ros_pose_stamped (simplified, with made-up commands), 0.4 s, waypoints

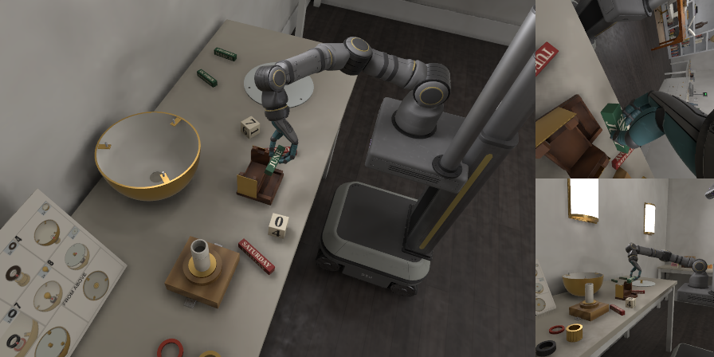R 419 388 917, 24 43 -87, -97 5 -24, 17, tips 13 24 104, 18 54 105, 4 54 105. Base. Camera 236 1097 1759, 17 -59 -79, -94 -34 5
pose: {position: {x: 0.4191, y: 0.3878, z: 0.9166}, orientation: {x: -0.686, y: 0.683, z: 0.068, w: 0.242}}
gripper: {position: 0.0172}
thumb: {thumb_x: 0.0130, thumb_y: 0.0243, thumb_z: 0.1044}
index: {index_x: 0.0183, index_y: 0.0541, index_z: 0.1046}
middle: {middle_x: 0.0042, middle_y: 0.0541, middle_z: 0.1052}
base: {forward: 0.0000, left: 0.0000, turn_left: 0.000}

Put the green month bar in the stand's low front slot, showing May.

pose: {position: {x: 0.4187, y: 0.3914, z: 0.9036}, orientation: {x: -0.702, y: 0.657, z: 0.093, w: 0.259}}
gripper: {position: 0.0024}
thumb: {thumb_x: 0.0140, thumb_y: 0.0380, thumb_z: 0.1005}
index: {index_x: 0.0178, index_y: 0.0470, index_z: 0.1023}
middle: {middle_x: 0.0043, middle_y: 0.0474, middle_z: 0.1024}
base: {forward: 0.0000, left: -0.0001, turn_left: 0.000}
